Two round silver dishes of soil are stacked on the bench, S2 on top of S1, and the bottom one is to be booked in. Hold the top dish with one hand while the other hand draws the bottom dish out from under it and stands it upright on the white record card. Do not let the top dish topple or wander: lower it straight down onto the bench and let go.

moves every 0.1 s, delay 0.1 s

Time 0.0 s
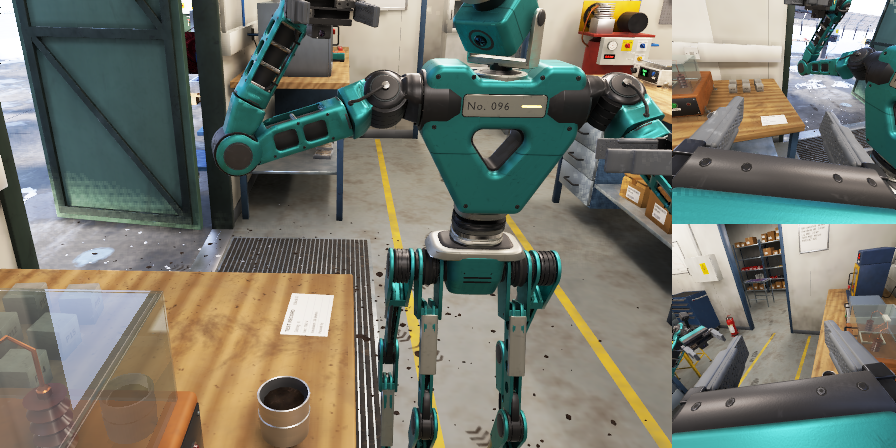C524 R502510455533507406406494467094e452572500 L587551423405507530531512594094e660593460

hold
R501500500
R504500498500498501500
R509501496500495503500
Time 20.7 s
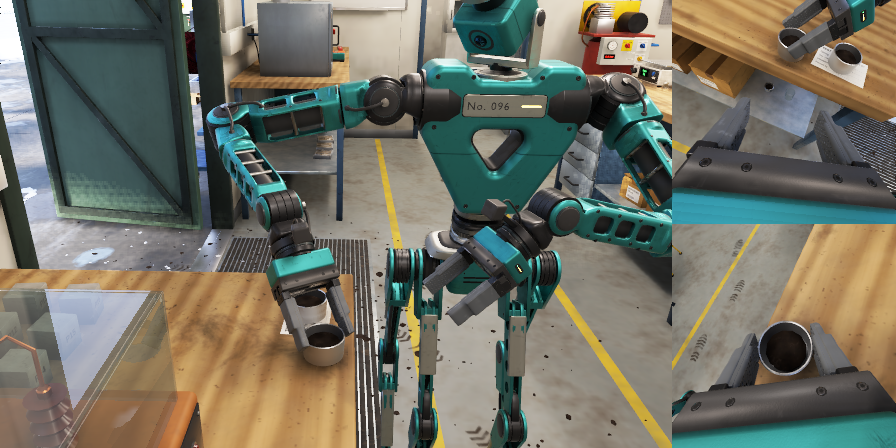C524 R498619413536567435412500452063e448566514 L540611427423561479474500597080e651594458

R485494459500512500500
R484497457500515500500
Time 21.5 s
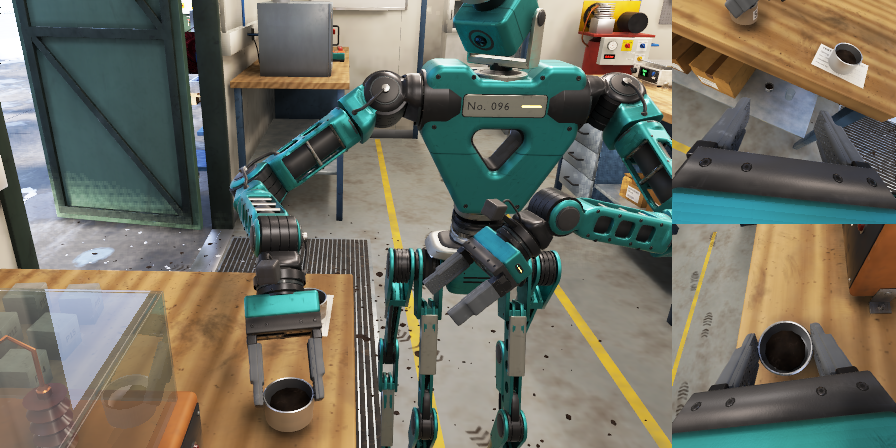C524 R487618379513568428402501483063e463590491 L540611427423561479474500596080e651594458

R498509496
hold
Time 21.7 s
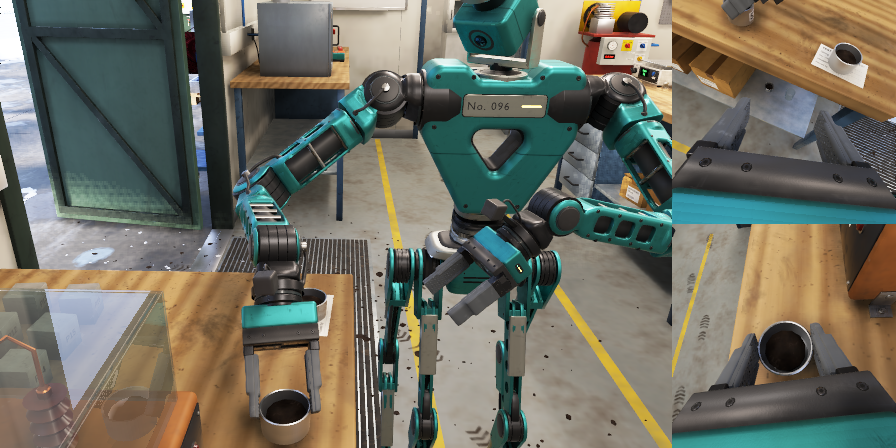C524 R486621377512568427401500483063e465591489 L540611427423561479474500597080e651594458

hold
R500502500500500500517
hold
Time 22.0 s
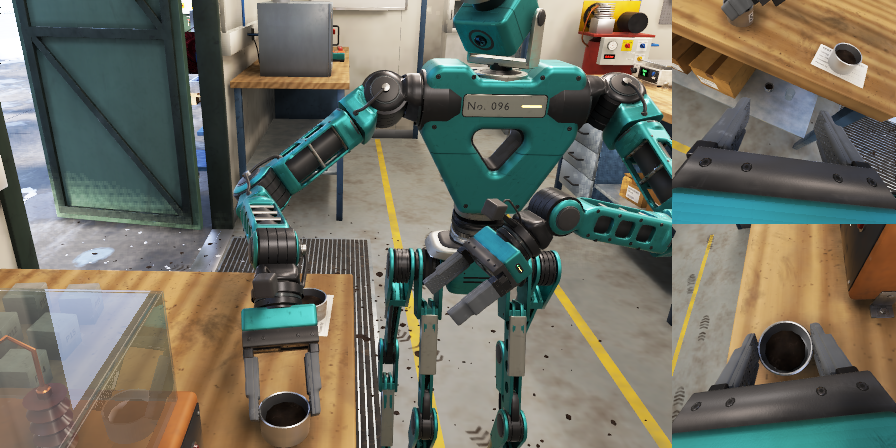C524 R486621377512567427401500483063e465591489 L540611427423561479474500597080e651594458

hold
hold
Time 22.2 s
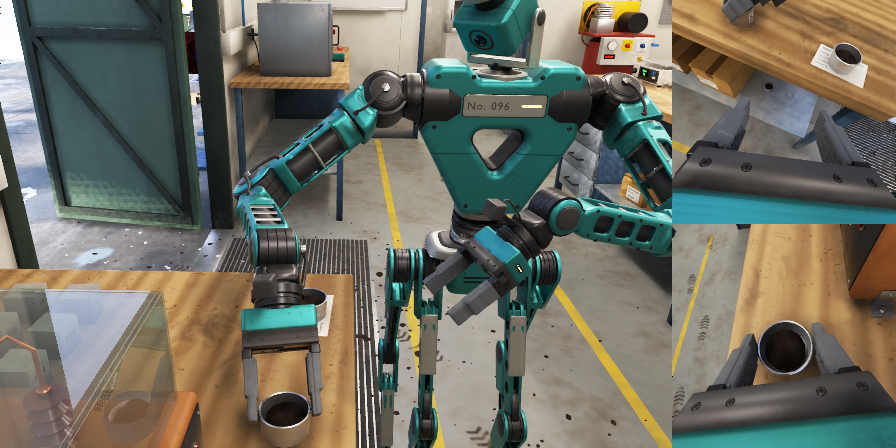C524 R486621377512567427401500483071e465591489 L540611427423561479474500597080e651594458

hold
hold
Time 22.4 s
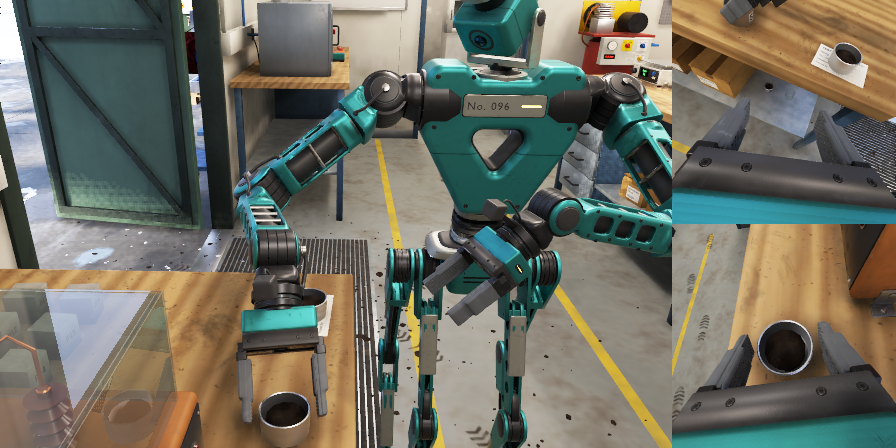C524 R486622377512567427401500483080e465591489 L540611427423561479474500597080e651594458

R499499501
R499494506
R498488513
